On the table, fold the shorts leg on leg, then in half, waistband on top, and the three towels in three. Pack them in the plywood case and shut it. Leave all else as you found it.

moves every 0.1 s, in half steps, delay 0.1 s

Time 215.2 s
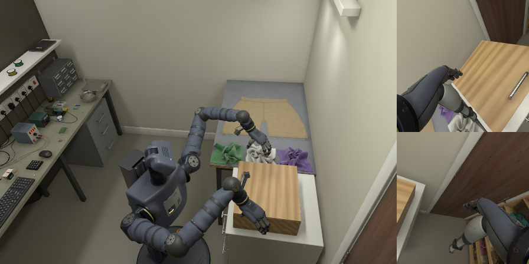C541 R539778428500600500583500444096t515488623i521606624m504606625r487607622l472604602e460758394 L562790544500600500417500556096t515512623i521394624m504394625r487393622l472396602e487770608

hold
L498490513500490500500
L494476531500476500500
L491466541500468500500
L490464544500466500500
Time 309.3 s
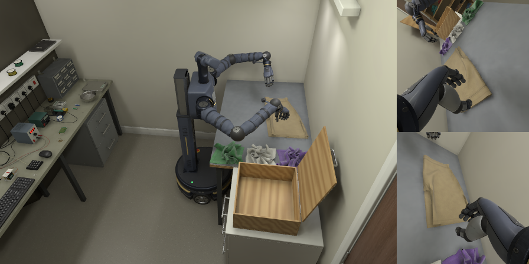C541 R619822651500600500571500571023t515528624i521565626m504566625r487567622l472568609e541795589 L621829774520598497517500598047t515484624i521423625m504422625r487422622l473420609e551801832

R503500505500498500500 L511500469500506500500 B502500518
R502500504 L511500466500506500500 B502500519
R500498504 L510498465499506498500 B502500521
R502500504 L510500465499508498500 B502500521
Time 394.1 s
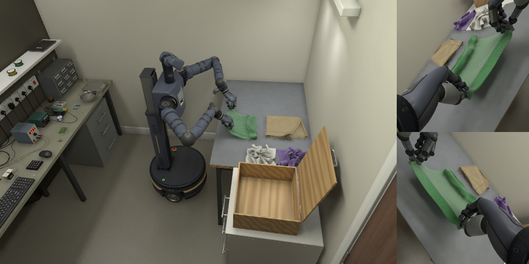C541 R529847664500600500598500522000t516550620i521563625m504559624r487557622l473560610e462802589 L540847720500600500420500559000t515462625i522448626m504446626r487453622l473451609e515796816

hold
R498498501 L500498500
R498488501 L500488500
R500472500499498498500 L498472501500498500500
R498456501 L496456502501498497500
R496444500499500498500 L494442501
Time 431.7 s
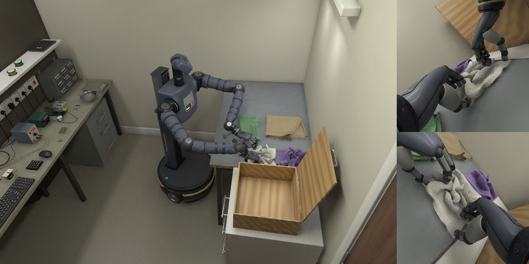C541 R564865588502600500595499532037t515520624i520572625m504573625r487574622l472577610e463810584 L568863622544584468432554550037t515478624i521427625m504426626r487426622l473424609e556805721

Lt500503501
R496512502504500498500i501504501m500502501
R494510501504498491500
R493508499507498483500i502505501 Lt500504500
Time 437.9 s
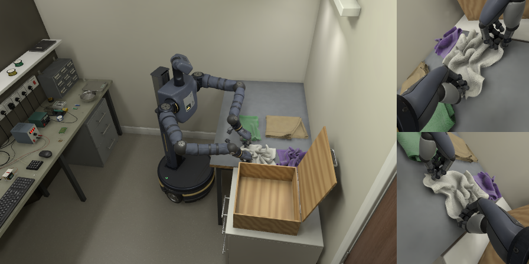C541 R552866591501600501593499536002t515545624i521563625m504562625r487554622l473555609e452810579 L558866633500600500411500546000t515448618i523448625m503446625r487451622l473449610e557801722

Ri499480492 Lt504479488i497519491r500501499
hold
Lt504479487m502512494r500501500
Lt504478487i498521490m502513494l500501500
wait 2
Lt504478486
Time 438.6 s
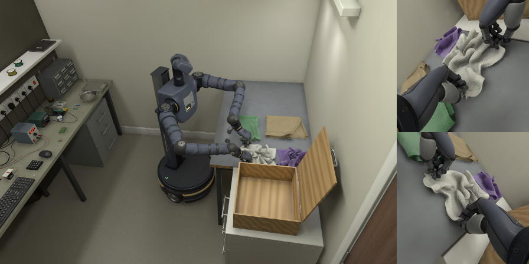C541 R552866591501600500593499536001t515546624i520562625m503561625r487556622l472558609e452810579 L558866633500600500411500546000t516448619i522446626m504446626r487452622l473451610e557801722

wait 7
R501496497 L500498500
R501486497 L500488500
R501474497 L502476499
R499462498 L501464502r500501500
R499458498 L500460504
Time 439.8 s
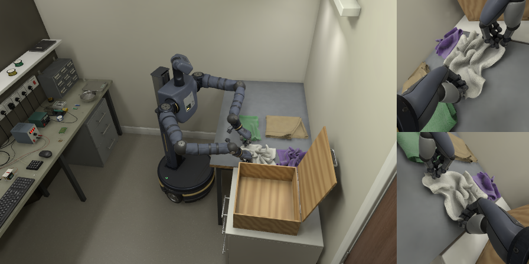C541 R552862591500600500593500536000t515546624i520562625m503561625r487556622l472558609e452808579 L558862633500600500411500546000t516448619i522445626m504446626r487452622l473451610e557799722

R498460496 L500460504
R500470496e499490498 L500470504e502476504
R500480496e499484498 L502478504
R499488498e502488499 L502488504
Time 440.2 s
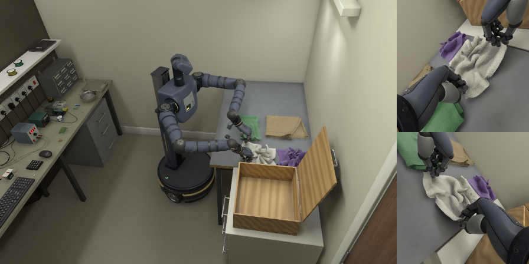C541 R552855590500600500593500536000t515546624i520562625m503561625r487556622l472558609e451805578 L558855634500600500411500546000t516448619i522445626m504446626r487453622l473451610e557794724

hold
hold
hold
R500490500 L502488504501502497500
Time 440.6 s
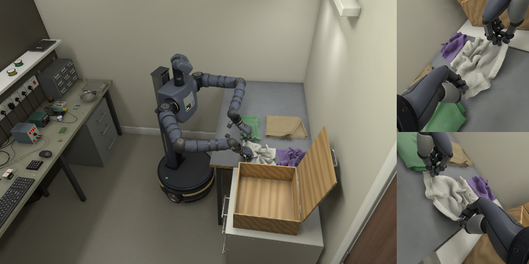C541 R552854590500600500593500536000t515546624i520562625m503561625r487556622l472558609e451805578 L558854634500600500411500546000t516448619i522445626m504446626r487453622l473451610e558794724

R502476499499502498500 L503474510501506497500
R504458500497504495500 L506458515500510496500
R505448502499504494500 L506448519499512494500
R505442502499502494500 L509444520499514494500
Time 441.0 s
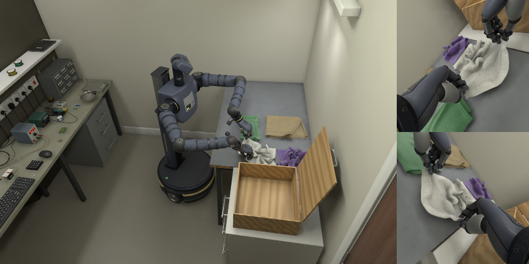C541 R553846589503600500594497534000t515546624i520562625m503561625r487556622l472558609e451802578 L560846637504600500414503551000t516448619i522445626m504446626r487453622l473451610e559790728

R504444500499502494500 L508444519499514494500
R504442500499502494500 L509444516499512494500
R503444501499502494500 L510442515500510496500
R503442501499500494500e497474499 L510442515502510495500e500466525
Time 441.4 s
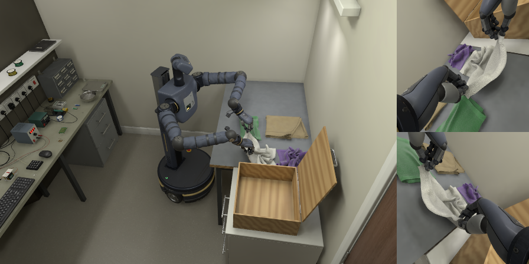C541 R554834590508600499594493532000t515547624i520562625m503561625r487556622l472558609e450798577 L562834641508600499420507559000t516448619i522445626m504446626r487453622l473451610e560784735

R503444501499500494500e498472501 L512442514501508493500e499466523
R503442501499500494500 L513444511499508494500e498472522
R502444499 L513446511500508496500e498476522
R502454499498500496500 L511454508500508496500
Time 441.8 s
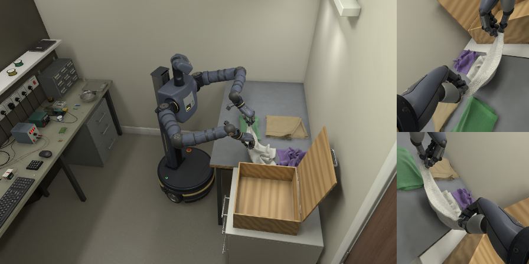C541 R555823590512599498594490533000t515547623i520562625m503561625r487556622l472558609e450794577 L565823643512599498423510563000t516448619i522445626m504446626r487453622l473451610e559779739

R501466502498500496500 L509466504
R501484502 L504484503499502498500
L500494500
R500500500
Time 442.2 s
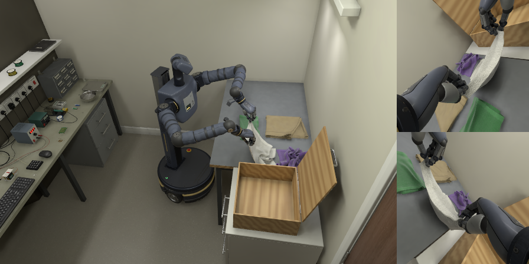C541 R555817590513599497594488533000t515547623i520562625m503561625r487556622l472558609e450791578 L566817644514599497426512566000t516448619i522445626m504446626r487453622l473451610e559776741

hold
L500500500
R500496500 L500496500
R502480499499502498500 L504480498
R502458499501504497500 L508460498499500498500
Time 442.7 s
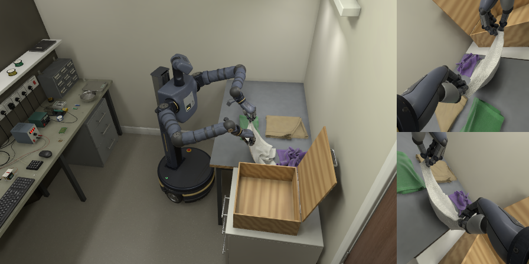C541 R555817590513599497594488533000t515547623i520562625m503561625r487556622l472558609e450791578 L566817644514599497426512566000t516448619i522445626m504446626r487453622l473451610e559776741

R501436502501508497500 L511436499
R502422504499508498500 L513422502498500496500e488464500
R503418505498508496500 L513418507e488460507
R503420505500510496500 L516420512498500496500
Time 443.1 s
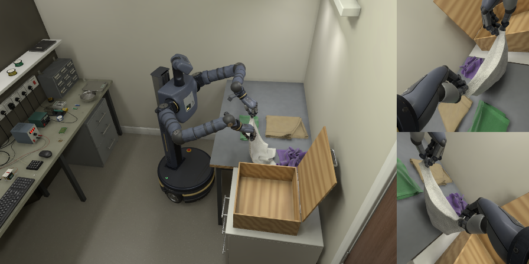C541 R556802590515599496595486528000t514547623i520562625m503561625r487556622l472558609e452784579 L569802644516599496426514565000t516448619i522445626m504446626r487453622l473451610e557769741

R504424507500510496500 L515424515
R506426506501508497500e513458516 L514428517498500496500
R505430509499510498500 L512430518498502496500
R503432514499512498500 L512430523499504498500
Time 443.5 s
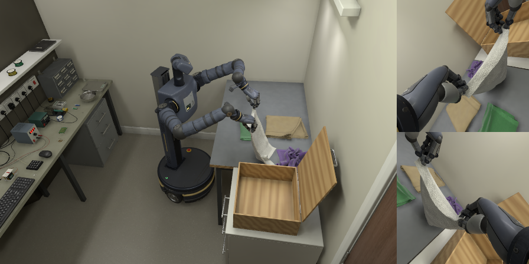C541 R557788591517598496596484522000t514547623i520562625m503561625r487556622l472558609e454777581 L572788646517598495426516565000t516448619i522445626m504446626r487453622l473451610e555765743

R501430527499512498500 L514430531501506497500
R498428538499512498500 L515428540499508498500e491476530
R492430552499514498500 L516430550499508498500e491480539
R489434563499514498500 L515434558499510498500e492484541
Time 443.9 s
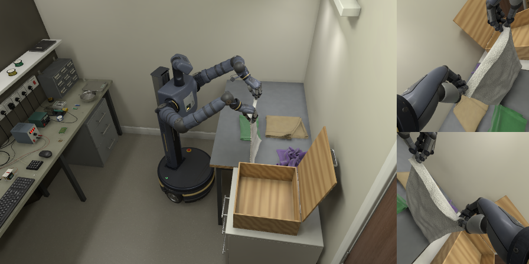C541 R557773596518598494598483513000t514547623i520562625m503561625r487556622l472558609e457769586 L575773652518598494429517569000t516448619i522445626m504446626r487453622l473451610e553760747

R485442569499514498500 L515444560499510498500
R485454569500514500500 L512454560499510498500
R484470568500514500500e497464520 L511470558500510500500
R483484566500514500500e495468516 L510484556500510500500
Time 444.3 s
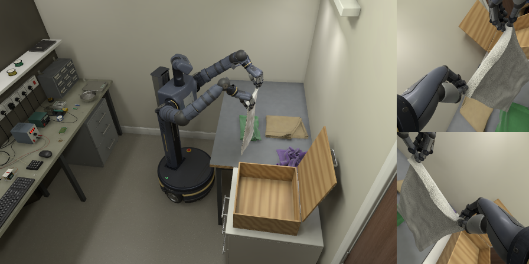C541 R554759612518598491598482501000t514547623i520562625m503561625r487556622l472558609e458758592 L578759667519598491436519574000t516447619i522445626m504446626r487453622l473451610e552758759

R483492566500512500500e497474515 L508494557500510500500
R483496566500512500500 L506496556500510500500
R482498567500512500500 L506498556500512500500
R480498568500512500500 L504498557502512499500
